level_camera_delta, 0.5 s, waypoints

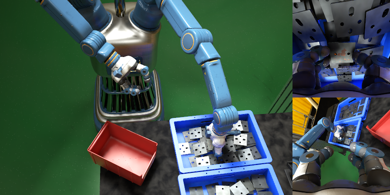R -22 768 619, 75 53 -39, -65 70 -29, 33, tips 0 -28 116, 15 27 117, -15 27 117. L 288 1050 517, 0 100 0, 7 0 -100, 46, tips 0 34 107, 16 -32 109, -15 -38 112. Camera 1637, 0 81 59, 100 0 0

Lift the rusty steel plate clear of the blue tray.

R500500500500500500501t500500500i500500500m500500500 L500498501500500500481t500496498i499505498m500506498
